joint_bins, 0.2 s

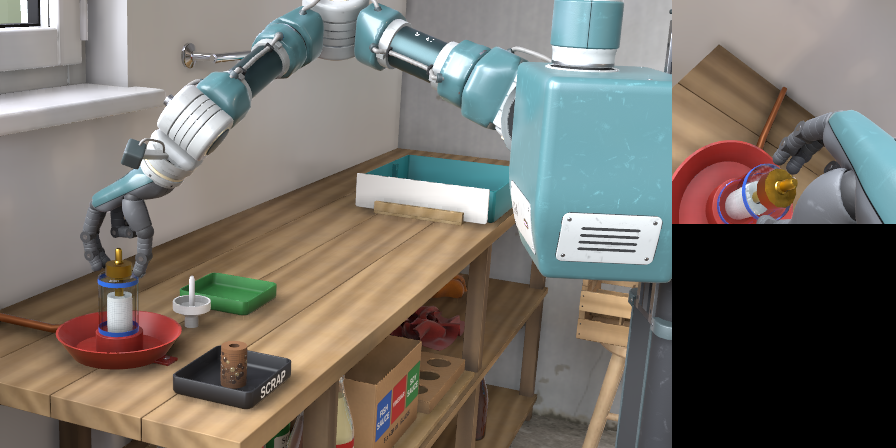R joints 112 33 -124 103 64 -68 101, 603 -121 124, 1 -1 -100, 92 -40 1, 45, tips 15 16 124, 24 77 125, 6 76 125, -10 40 66, -21 39 59. Torso joints 623. Base. Camera 306 1106 502, 1 -97 -25, -100 -2 4

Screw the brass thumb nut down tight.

130 148 124 132 126 180 50 120 128 128 128 128 128 128 128 128 128 128 128 128 128 128 128 129 128 128 128
